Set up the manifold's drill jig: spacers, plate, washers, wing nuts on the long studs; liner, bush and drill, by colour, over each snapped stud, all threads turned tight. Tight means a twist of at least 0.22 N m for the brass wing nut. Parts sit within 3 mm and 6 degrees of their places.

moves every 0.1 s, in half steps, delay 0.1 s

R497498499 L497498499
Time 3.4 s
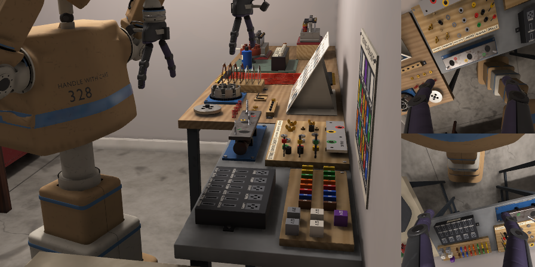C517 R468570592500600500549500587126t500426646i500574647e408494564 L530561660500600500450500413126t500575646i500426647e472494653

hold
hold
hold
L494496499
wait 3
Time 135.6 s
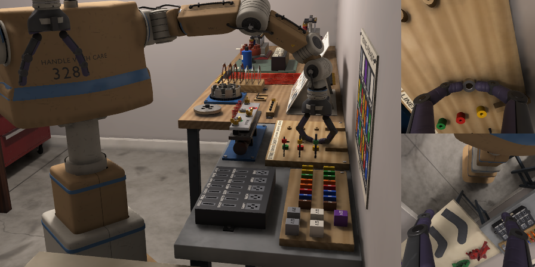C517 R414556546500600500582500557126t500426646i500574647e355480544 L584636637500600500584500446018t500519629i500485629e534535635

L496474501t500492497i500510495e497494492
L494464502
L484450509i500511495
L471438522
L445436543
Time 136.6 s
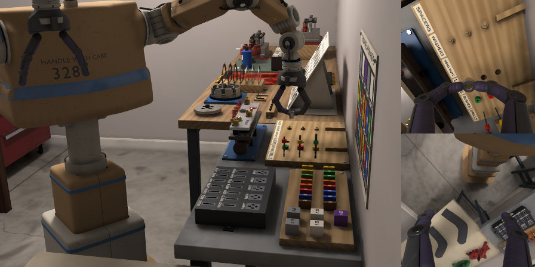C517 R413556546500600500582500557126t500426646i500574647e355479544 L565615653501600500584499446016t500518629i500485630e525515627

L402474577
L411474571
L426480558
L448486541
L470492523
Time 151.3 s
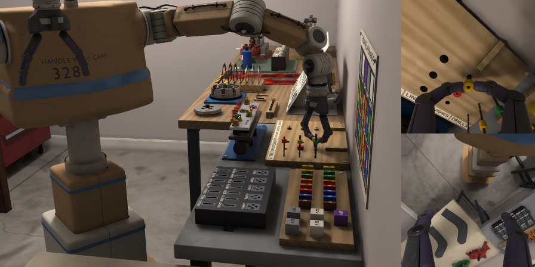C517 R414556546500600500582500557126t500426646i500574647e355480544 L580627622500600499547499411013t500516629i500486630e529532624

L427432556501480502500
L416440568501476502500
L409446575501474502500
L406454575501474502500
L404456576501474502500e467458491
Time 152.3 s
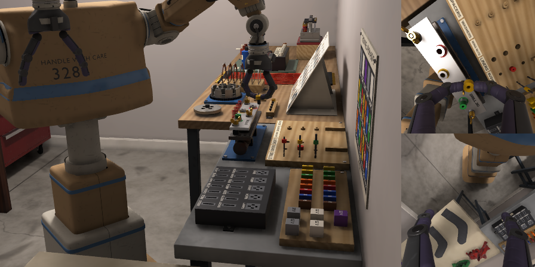C517 R413556546500600500582500557126t500426646i500574647e355480544 L539603656501600499578498438013t500516629i500487630e512506617

L456516535502488503500
L476516519
L490506507501498502500
L497498502
L497496502
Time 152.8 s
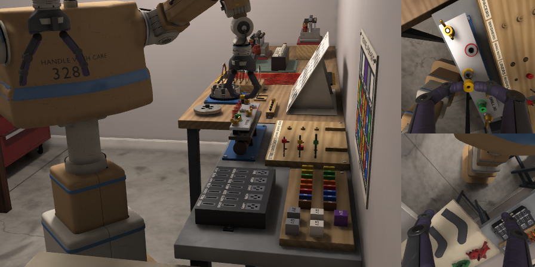C517 R414556546500600500582500557126t500426646i500574647e355480544 L529605664500600500584500446013t500516629i500487630e515506620

hold
hold
L497506502
L497516502
L497518502
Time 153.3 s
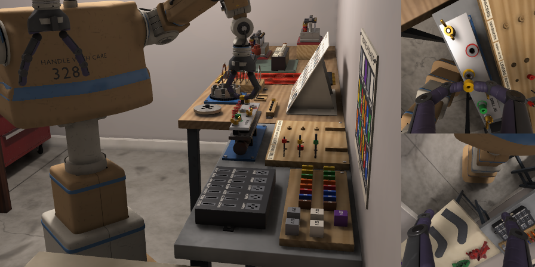C517 R413556546500600500582500557126t500426646i500574647e355480544 L529606664500600500584500446013t500516629i500487630e516507620

L497514499
L497512499
L497510499
L497510502
L497512502
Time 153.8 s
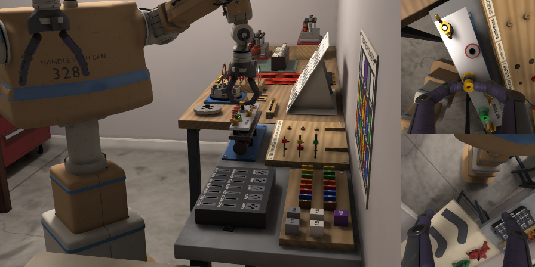C517 R413556546500600500582500557126t500426646i500574647e355480544 L529611664500600500584500446013t500516629i500487630e518511620

L498514501
L497510499
L496506501
hold
hold
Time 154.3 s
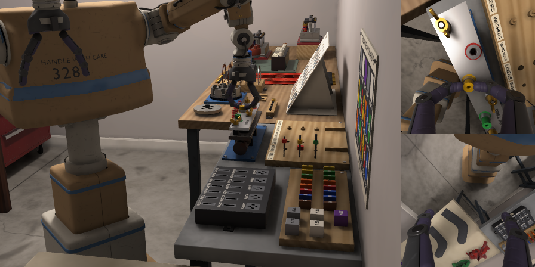C517 R413556546500600500582500557126t500426646i500574647e355480544 L529614664500600500584500446013t500516629i500487630e520514621

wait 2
L498494501t500497499i500506497
Lt500499500i500501500
L497492499t500502500i500498500
L499486498t500504500i500496500
L503468493t500509501i500491499
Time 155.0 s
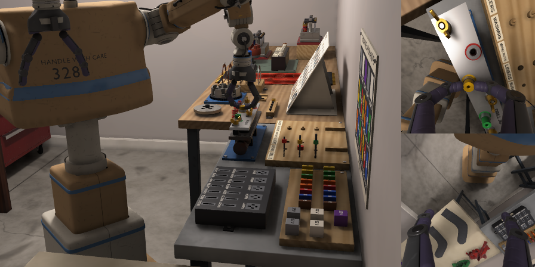C517 R413556546500600500582500557126t500426646i500574647e355480544 L529613664500600500584500446016t500517630i500485631e520513621

L513454484t500506500i500492500
L536458461t500503500
L560472439
L574494425t500499500
L578514419e494518480
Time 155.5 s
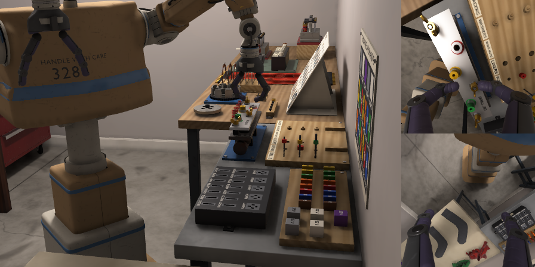C517 R413556546500600500582500557126t500426646i500574647e355480544 L537605656500600500584500446031t500525630i500477630e513509616

L576528421e506524491
L579534421
L574542425
L571550427
L562560435
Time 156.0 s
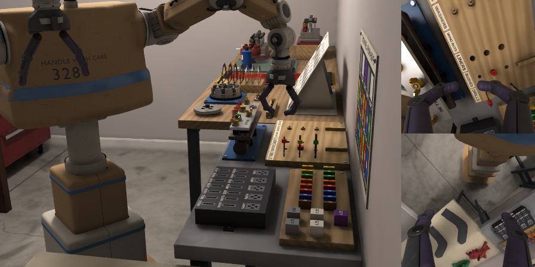C517 R413556546500600500582500557126t500426646i500574647e355480544 L557613635499600501584501446031t500524630i500477631e515516613

L550564449
L532560468
L516550484
L504528495
hold
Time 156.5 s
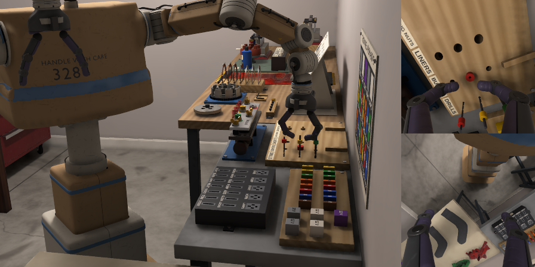C517 R414556546500600500582500557126t500426646i500574647e355480544 L569628623499600501584501446031t500524630i500477631e522529615

hold
L497496502
hold
hold
L497518502t500495500i500505500
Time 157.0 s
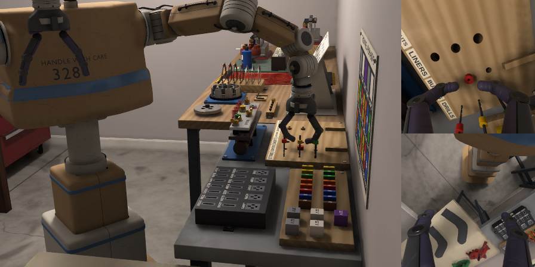C517 R413556546500600500582500557126t500426646i500574647e355480544 L569630623500600500584500446031t500524630i500477631e523530615

L498536504
L498528504i500505500
L498510501t500498500i500505500
L497498499t500498500i500505500
Lt500498500i500505500
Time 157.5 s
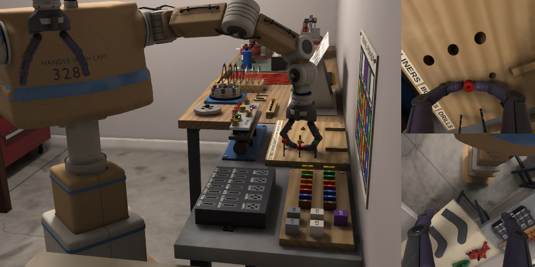C517 R414556546500600500582500557126t500426646i500574647e355480544 L570636623500600500584500446019t500518630i500483630e524534616

Lt500497500i500505500
Lt500501500i500501500
Lt500498499i500504498
Lt500495497i500509495
L497490499t500493496i500511493
L497482499i500510494
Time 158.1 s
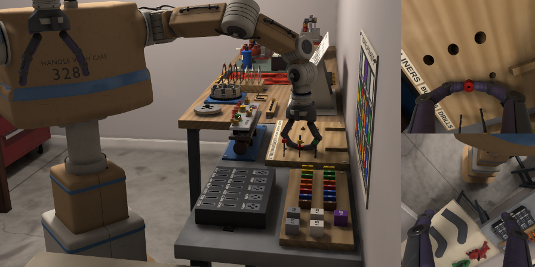C517 R414556546500600500582500557126t500426646i500574647e355480544 L569636623500600500584500446013t500517629i500487630e524534616

L496468501t500492497i500511495
L495456503
L489444515
L480436531i500512494
L463432559e483446500
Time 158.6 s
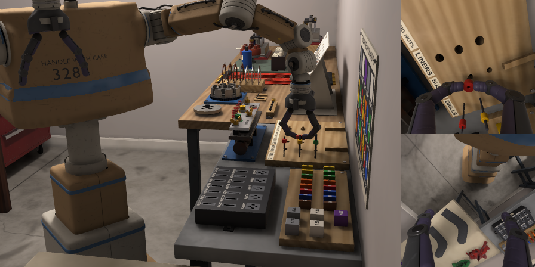C517 R413556546500600500582500557126t500426646i500574647e355480544 L568626625500600500584500446012t500516630i500487630e522528615

L447438582e482448502
L436448598e488458508
L432458603
L431462608
L431466608
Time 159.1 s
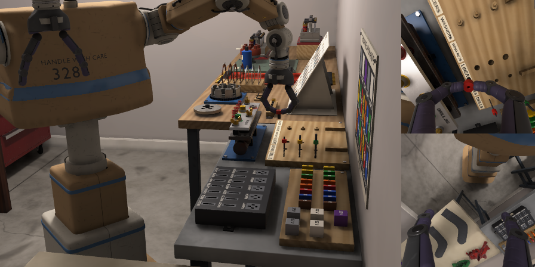C517 R413556546500600500582500557126t500426646i500574647e355480544 L555612648501600499584499446012t500516630i500487630e518516616

L435468606
L439472595
L450476578
L462482558e511486534
L478488532
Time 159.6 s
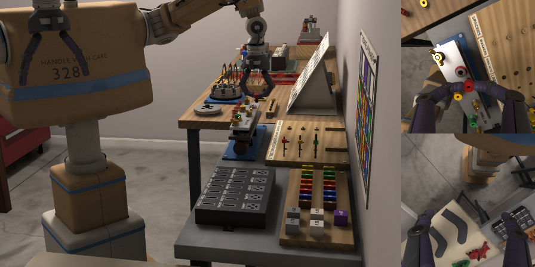C517 R413556546500600500582500557126t500426646i500574647e355480544 L540606672500600500584499446012t500516630i500487630e523511626

hold
hold
hold
hold
hold
L495508503
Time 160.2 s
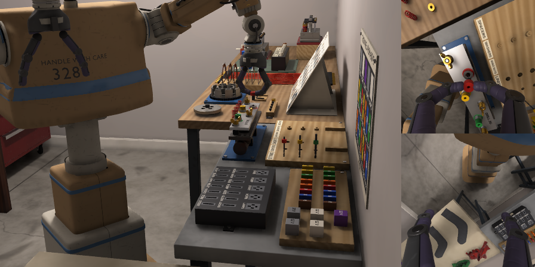C517 R414556546500600500582500557126t500426646i500574647e355480544 L539605674500600500584500446012t500516630i500487630e523510629

L495516503
L495518503
L497514502
L497510499
L497510499
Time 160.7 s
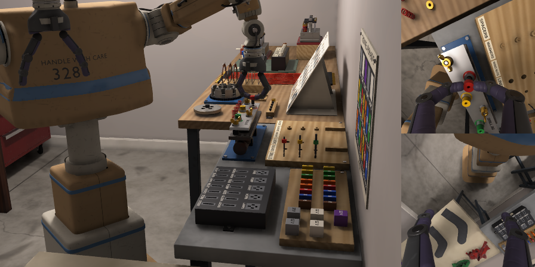C517 R414556546500600500582500557126t500426646i500574647e355480544 L538609675500600500584500446012t500516630i500487630e525513630

L498512501
L498512501
L497512499
L496510501
L496506501
